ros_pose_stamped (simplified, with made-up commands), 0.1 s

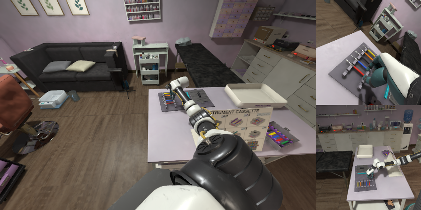R 501 -597 110, -6 4 -100, 91 -40 -8, 6, tips 15 31 124, 16 62 125, 6 44 74, -10 40 66, -21 39 59. Base. Head -40 45. Camera 53 -59 712, 54 -45 -71, -64 -77 0
pose: {position: {x: 0.5006, y: -0.5965, z: 0.1101}, orientation: {x: -0.836, y: -0.548, z: 0.015, w: 0.036}}
gripper: {position: 0.0062}
thumb: {thumb_x: 0.0153, thumb_y: 0.0315, thumb_z: 0.1241}
index: {index_x: 0.0156, index_y: 0.0618, index_z: 0.1249}
middle: {middle_x: 0.0065, middle_y: 0.0435, middle_z: 0.0742}
ring: {ring_x: -0.0097, ring_y: 0.0401, ring_z: 0.0660}
little: {little_x: -0.0210, little_y: 0.0387, little_z: 0.0595}
base: {forward: 0.0000, left: 0.0000, turn_left: 0.000}
head: {pan: -0.699, tilt: 0.787}

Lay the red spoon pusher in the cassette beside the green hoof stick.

pose: {position: {x: 0.5182, y: -0.5969, z: 0.0768}, orientation: {x: -0.873, y: -0.488, z: 0.004, w: 0.008}}
thumb: {thumb_x: 0.0152, thumb_y: 0.0313, thumb_z: 0.1241}
index: {index_x: 0.0151, index_y: 0.0612, index_z: 0.1247}
middle: {middle_x: 0.0064, middle_y: 0.0436, middle_z: 0.0738}
ring: {ring_x: -0.0098, ring_y: 0.0405, ring_z: 0.0659}
little: {little_x: -0.0211, little_y: 0.0393, little_z: 0.0592}
base: {forward: 0.0000, left: 0.0001, turn_left: 0.000}
